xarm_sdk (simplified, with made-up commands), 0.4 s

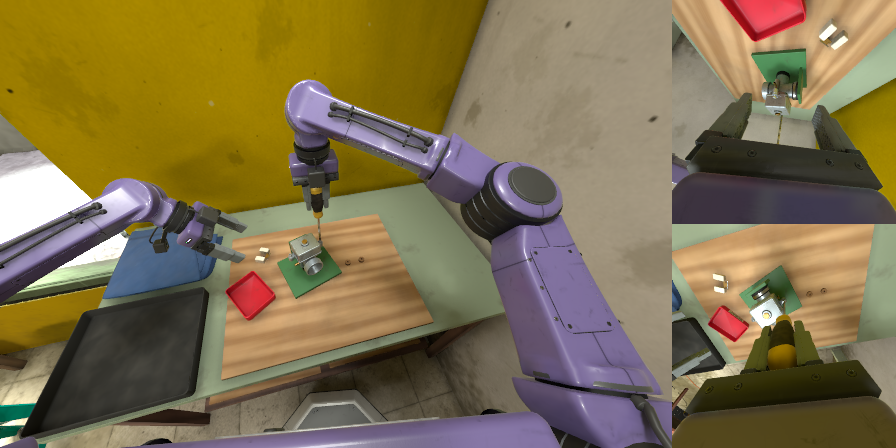R 531 14 279, 0 0 -100, 14 -99 0, 30. L 487 212 198, 9 -64 -76, 99 15 0, 85. Base. Camera 130 -5 639, 67 -4 -74, -7 -100 0
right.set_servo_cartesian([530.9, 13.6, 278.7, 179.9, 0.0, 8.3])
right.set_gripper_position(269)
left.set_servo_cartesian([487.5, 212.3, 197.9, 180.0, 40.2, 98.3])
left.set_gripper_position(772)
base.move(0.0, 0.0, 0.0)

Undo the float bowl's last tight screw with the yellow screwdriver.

right.set_servo_cartesian([530.9, 15.9, 279.6, 179.9, 0.0, -54.2])
right.set_gripper_position(0)
left.set_servo_cartesian([487.2, 212.5, 198.2, 179.9, 40.2, 98.3])
